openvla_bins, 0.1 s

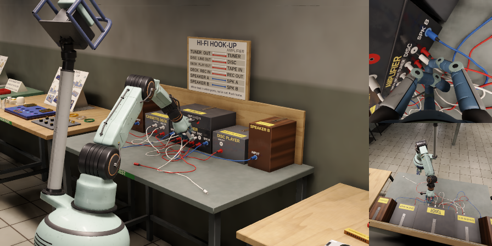R 35 79 2433, 45 67 59, -58 72 -37, 13, tips 0 29 102, 7 0 142, -8 0 142. Base. Camera 745, 0 -97 -24

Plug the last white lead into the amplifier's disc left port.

128 128 128 128 128 128 21 128 128 128 128 128 128 128 128 128 128 128 128
